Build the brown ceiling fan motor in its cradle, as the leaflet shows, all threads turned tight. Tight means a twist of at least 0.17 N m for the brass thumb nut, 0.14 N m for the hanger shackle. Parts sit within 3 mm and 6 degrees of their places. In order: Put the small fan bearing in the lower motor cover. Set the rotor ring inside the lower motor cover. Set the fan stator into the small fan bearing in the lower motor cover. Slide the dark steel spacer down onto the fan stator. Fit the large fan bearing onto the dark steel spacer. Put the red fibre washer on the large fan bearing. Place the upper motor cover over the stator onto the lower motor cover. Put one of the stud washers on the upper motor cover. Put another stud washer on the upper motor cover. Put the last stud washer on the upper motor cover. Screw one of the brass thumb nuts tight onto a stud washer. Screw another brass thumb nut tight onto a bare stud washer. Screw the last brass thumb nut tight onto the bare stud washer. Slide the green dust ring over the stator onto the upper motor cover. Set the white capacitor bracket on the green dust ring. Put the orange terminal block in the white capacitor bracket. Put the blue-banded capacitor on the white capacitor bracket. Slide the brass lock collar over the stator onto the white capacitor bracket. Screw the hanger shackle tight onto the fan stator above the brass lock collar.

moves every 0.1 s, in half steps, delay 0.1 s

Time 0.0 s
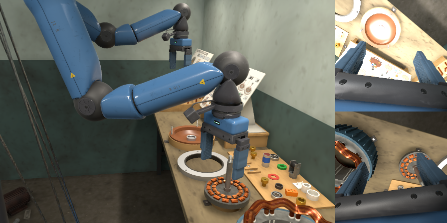C518 R533582387500600500445500583094e457546400 L514550535500600500445500583094e440514515

hold
B501500500
B505499500
B510499500
B514498500
B518498500
B523497500
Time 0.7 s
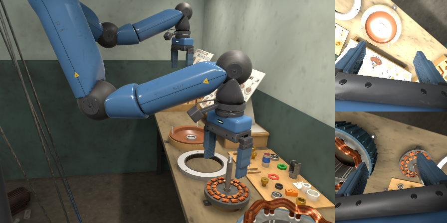C518 R536582388500600500445500583094e461546402 L516549536500600500445500583094e443514516

B526496500
B528496500
B530496500
B531496500
B532496500
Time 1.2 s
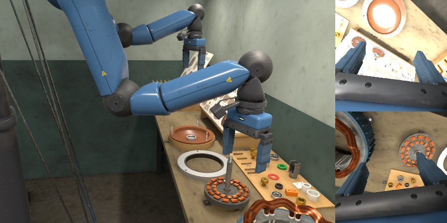C518 R551582396500600500445500583094e477546410 L532550544500600500445500583094e460514524

B532496500
B531496500
B530496500
B528496500
B525496500
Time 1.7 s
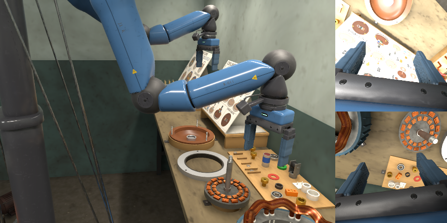C518 R566582403500600500445500583094e490546416 L547550551500600500445500583094e473514531

B522497500
B518498500
B514498500
B510499500
B505500500
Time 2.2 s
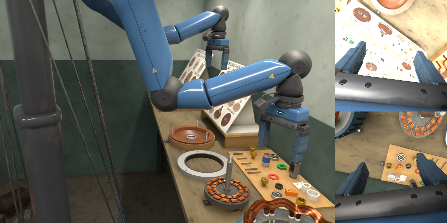C518 R577582408500600500445500583094e501546421 L557550556500600500445500583094e483514536

hold
hold
R493504515502496498500
R492512535503494495500
R489522559506490493500
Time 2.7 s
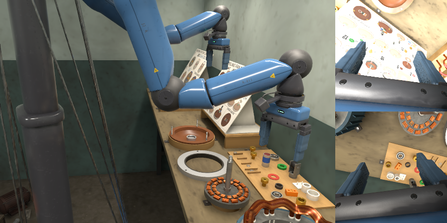C518 R577583410500600501444500583094e501547422 L558550557500600500445500583094e484514536

R484530578508484492500
R478536596509482488500
R476538605511480486500
R475536599511480488500
R479530583510484490500
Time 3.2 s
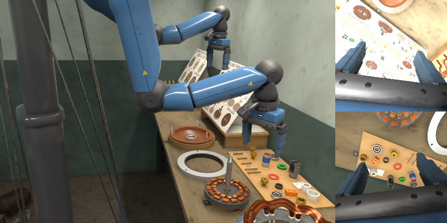C518 R572591433509599509432500573094e488550427 L558550557500600500445500583094e484514536

R486522560508488494500
R491516537505492495500
R497508520
hold
hold
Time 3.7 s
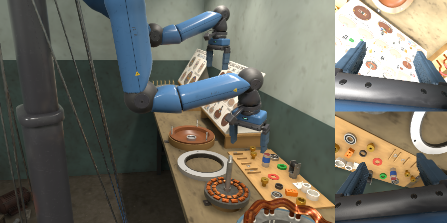C518 R569597448514598515425501566094e482551428 L558550557500600500445500583094e484514536

L498498500
R501500496500502500460
R509508488500510502460
R520520476497520505460
R534536461494534509500
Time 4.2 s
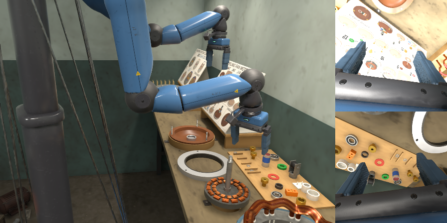C518 R570599446514598514429500570087e483551428 L558550557500600500445500583094e484514536

R547550445491546510472
R556558435491554514500
R556558433490558516500
R546548445493550513500
R534536459496536509500
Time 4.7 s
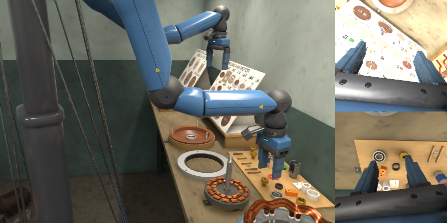C518 R584613430504600502469499595052e499547427 L558550557500600500445500583094e484514536

R520526474497524505500
R509518486497514503500
R504520493500506502500
R503522497
R500514500
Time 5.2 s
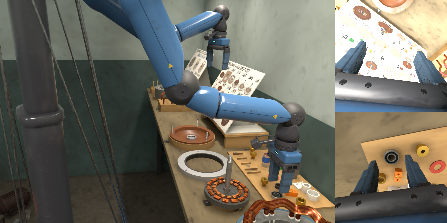C518 R588621424500600500485500599052e511543426 L558550557500600500445500583094e484514536

hold
hold
R500500500
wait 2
R500514500498502500500
R502528502
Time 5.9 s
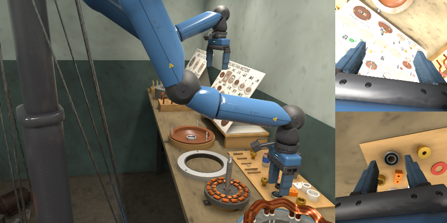C518 R588622425500600500485500599052e511543426 L558550557500600500445500583094e484514536

R502530502
R500524500
R500512500
R500502500
hold
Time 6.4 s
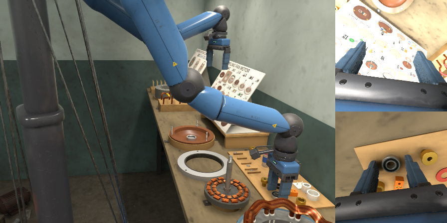C518 R589628425500600499486501599052e513542426 L558550557500600500445500583094e484514536

R498500500500500498476
hold
R500500500500500500500
hold
hold
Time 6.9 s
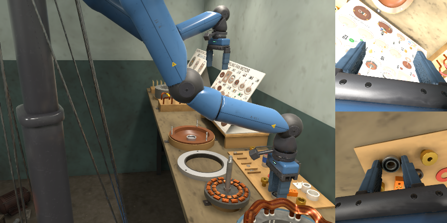C518 R588629425501600500486501599034e513542426 L558550557500600500445500583094e484514536

R500498500
R500498500500500500493
R500498500500500500504
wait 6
R498482500
R498466500
R494464507500498500500
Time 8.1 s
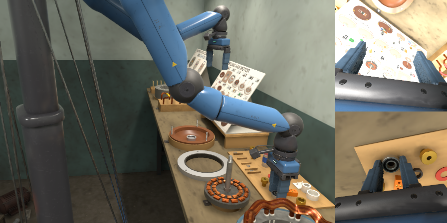C518 R589626425501600499486501599034e511543426 L558550557500600500445500583094e484514536

R488470518500496500500
R480478534500490500500
R472486551500484502500
R461486573500480502500
R448484591502476500500
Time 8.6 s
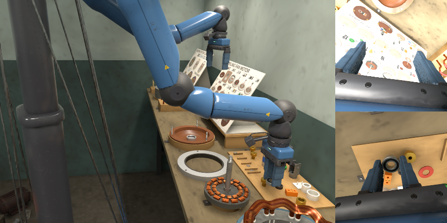C518 R585620432501600499478501598034e506545428 L558550557500600500445500583094e484514536

R442482600502472500500
R441482603500470500500
R441482605500470500500
R441482605502470500500
R443482604502470500500
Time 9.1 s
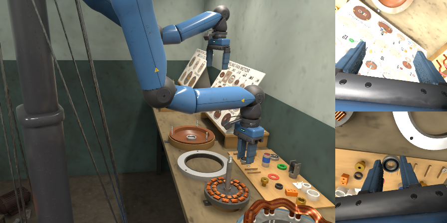C518 R568614463501600499451501587034e492549435 L558550557500600500445500583094e484514536

R443482604502470502500
R441482605502470502500
R443480606502470500500
R443480606500472500500
R443480606500472500500
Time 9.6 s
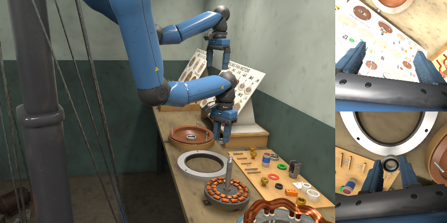C518 R553610489501600500430501571034e490549440 L558550557500600500445500583094e484514536

R443480606502470500500
R443482606502470502500
R444482600502472502500
R450486591502474500500
R460500575500478500500
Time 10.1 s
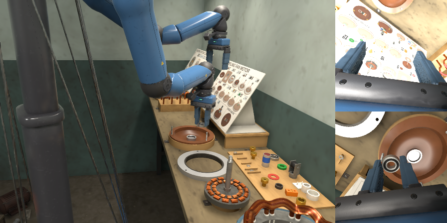C518 R538605518500600500413501549034e491545453 L558550557500600500445500583094e484514536

R469516554500482500500
R482542533502490500500
R492566517
R497568505
R500558500
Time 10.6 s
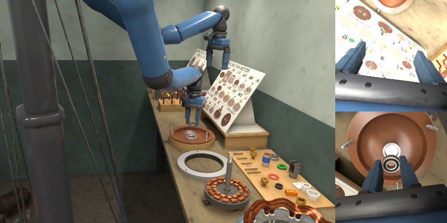C518 R530613532500600500407500537034e492541463 L558550557500600500445500583094e484514536

R500542498
R500526498
R500510500
hold
hold
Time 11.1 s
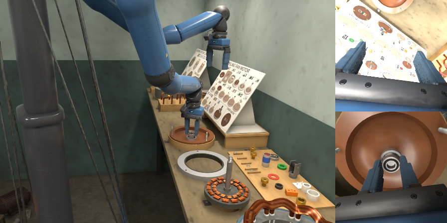C518 R530624532500600500407500537034e494540465 L558550557500600500445500583094e484514536

hold
hold
R500502500
R498504500
R498506500
R498508500
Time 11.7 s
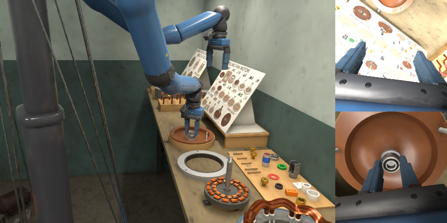C518 R530624532500600500407500537034e494540465 L558550557500600500445500583094e484514536

R500510500
R500510500
R500510498
R500508500
R500504500
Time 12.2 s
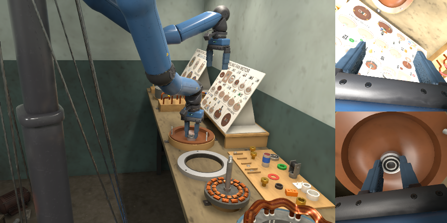C518 R530627532500600500407500537034e494539466 L558550557500600500445500583094e484514536

R500500500
hold
hold
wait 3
R500500500500500500510
R500500500500500500509
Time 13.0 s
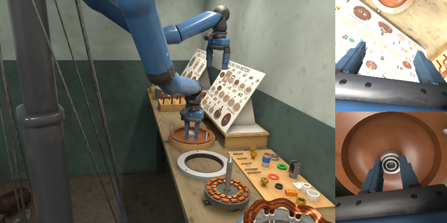C518 R530627532500600500407500537034e494539466 L558550557500600500445500583094e484514536

hold
hold
hold
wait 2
R500490500
R500476500
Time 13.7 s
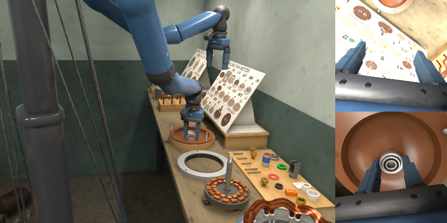C518 R530627532500600500407500537043e494539466 L558550557500600500445500583094e484514536

R499468494
R497466485
R495472466
R494486445
R501494426
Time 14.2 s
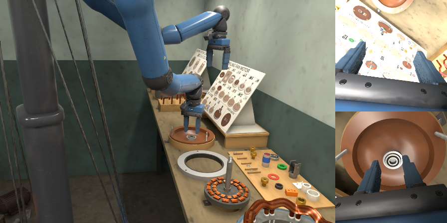C518 R530619528500600500407500537043e491543460 L558550557500600500445500583094e484514536

R514494411
R526494412
R537494427
R536496449
R526498467
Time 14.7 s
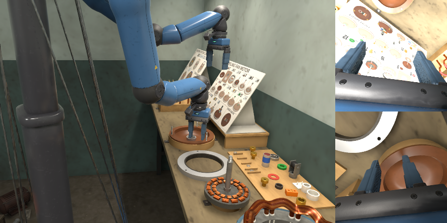C518 R535618506500600501407500537043e486549443 L558550557500600500445500583094e484514536

R513500480
hold
R500498500
R500498500
hold
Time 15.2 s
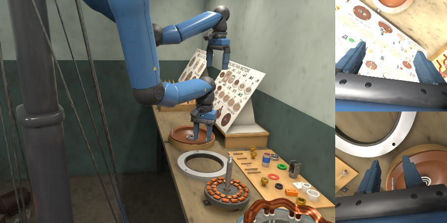C518 R538617502500600500407500537043e486549442 L558550557500600500445500583094e484514536

B500499494
B499496479
B498493462
B497492452
B497492452
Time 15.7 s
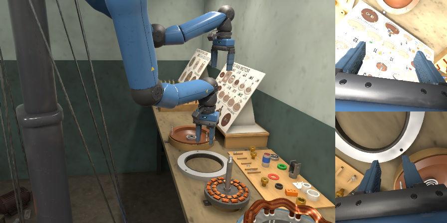C518 R541617494501600500410501543043e485549436 L564550548500600499450501587094e489514531

B498493462
B499496480
hold
hold
hold
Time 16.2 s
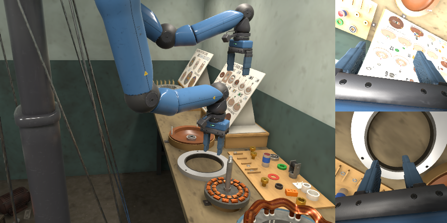C518 R545617476500600501415500553043e483549427 L574550526500600501460499592094e498514520

hold
hold
hold
hold
hold
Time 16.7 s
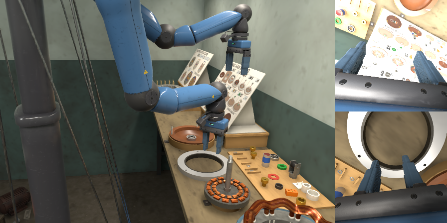C518 R545617477500600500415500552043e483549427 L574550528500600500460500592094e497514521

hold
R500488502 L490510498499498496460
R500478498 L481524485500496492460
R503486486500506500500 L466542470501496496460
R506498475500512500500 L452556460500494500500
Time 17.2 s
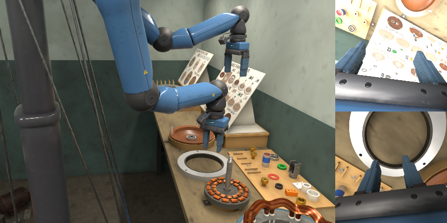C518 R545615477500600500415500552043e482549427 L572552527503600500459501591094e494518520

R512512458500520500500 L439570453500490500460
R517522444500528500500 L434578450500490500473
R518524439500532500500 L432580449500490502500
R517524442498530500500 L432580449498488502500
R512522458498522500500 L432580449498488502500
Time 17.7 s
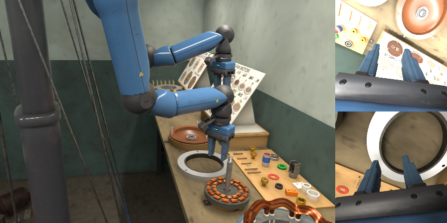C518 R549619465500600500428500570043e481550423 L555572514503600500451501587044e476535514

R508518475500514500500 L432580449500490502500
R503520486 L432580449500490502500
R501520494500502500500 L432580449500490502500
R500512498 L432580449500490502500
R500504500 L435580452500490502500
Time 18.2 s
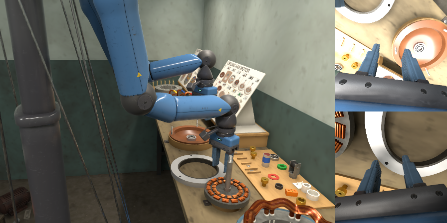C518 R551625458500600500437500578043e481550422 L536594500502600500442501582044e456545510

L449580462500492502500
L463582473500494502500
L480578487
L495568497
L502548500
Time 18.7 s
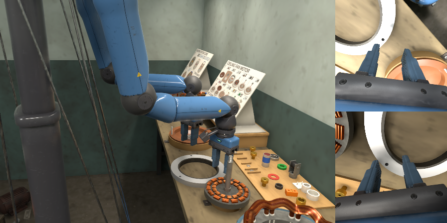C518 R551625458500600500437500578043e481550422 L523617491500600500437500578044e446548509

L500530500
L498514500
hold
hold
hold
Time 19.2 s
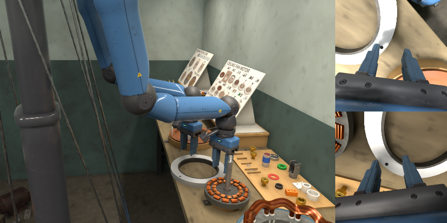C518 R551625458500600500437500578043e481550422 L523625491500600500437500578044e448548508

R500484500 L498492510
R500468500 L493482521
R500464500 L485474529
R498468500 L482470535
R498480500 L485474531
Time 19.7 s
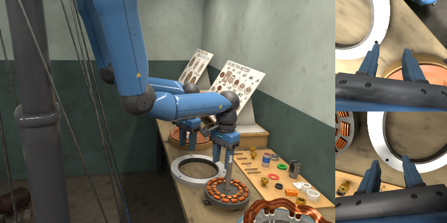C518 R551620458500600500437500578043e480550421 L522622495500600500437500578044e444549510

R500494500 L491480522
L495490511500500500500
hold
hold
hold
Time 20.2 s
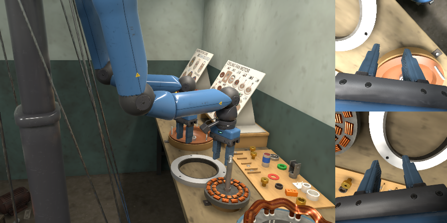C518 R551617458500600500437500578043e480550421 L519617500500600500437500578044e440550511

hold
hold
B502496499
B507488499
B512480499
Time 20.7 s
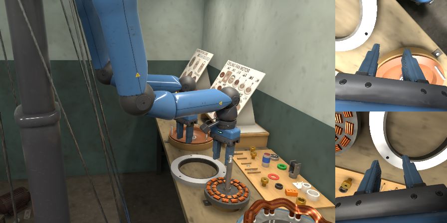C518 R551617457500600500437500578043e480550421 L520617500500600500437500578044e441550511

R505504495500500500500 B511481498
R507504495 B506491499
hold
hold
hold
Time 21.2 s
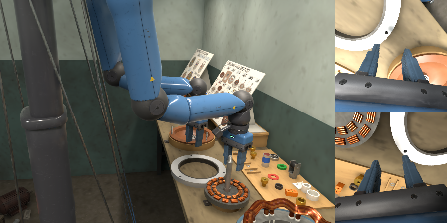C518 R559618451500600500437499578043e487550416 L529618493499600500437499578044e448550506

hold
hold
hold
hold
hold
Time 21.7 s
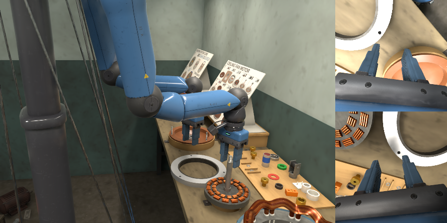C518 R557617453500600500437501578043e486550417 L526617495500600500437500578044e447550507

hold
R495486503 L493486503
R496478501 L495476497
R490488498500494500500 L488488481500494500500
R484504496500488500500 L477506464500486500500
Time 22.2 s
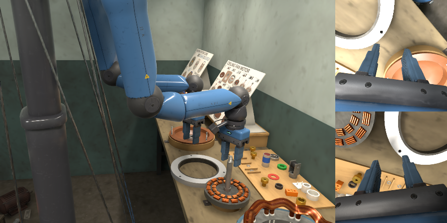C518 R557615453501600500437501578043e486550416 L526615495500600500437501578044e447550507

R470518495500480500500 L463520446500480500500
R458528494500474500500 L453528436500476500500
R460530497500476500500 L454528442500478500500
R471526500500484500500 L465524457500484500500
R486526499500492500500 L481526477498492500500
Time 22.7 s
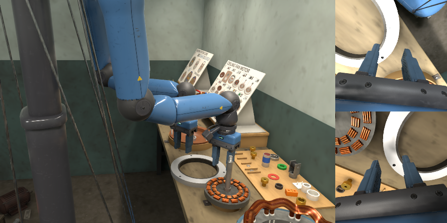C518 R549620452501600500424501565043e479551413 L516620481501600500424500565044e440551506

R496524499 L494526490
R502514500 L500516498
hold
L500500500
R498498500
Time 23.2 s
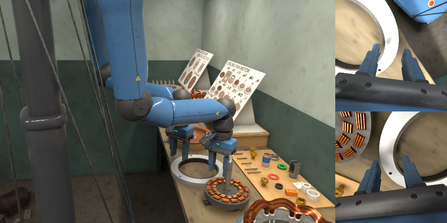C518 R547625452501600500422501562043e478551413 L514625478501600500422501562044e440551506

hold
hold
R503508495 L502516498502500502500
R504516491502500502500 L503530497
R503522495 L503530497
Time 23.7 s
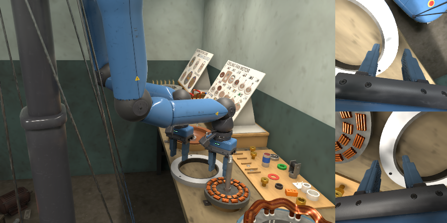C518 R547625451501600500422501562043e479551413 L513626478500600500422500562044e440551505

R502526498 L502522498
R498522500 L500512500
R498514500
hold
R500502500
